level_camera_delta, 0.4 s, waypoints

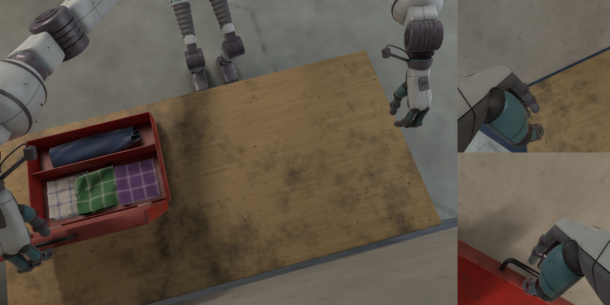R -446 776 33, 4 98 -18, 24 -18 -95, 28, tips 22 34 153, 30 82 154, 6 83 154. L 503 1027 432, -9 98 -17, -30 14 94, 22, tips 22 -37 153, 30 -80 154, 6 -79 154. Base. Camera 2020, -3 96 29, 100 4 0

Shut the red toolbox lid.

R501508498498500500501t500500500i500501500m500500500 L500500500501500499499t500501500i500500500m500500499 B500500500
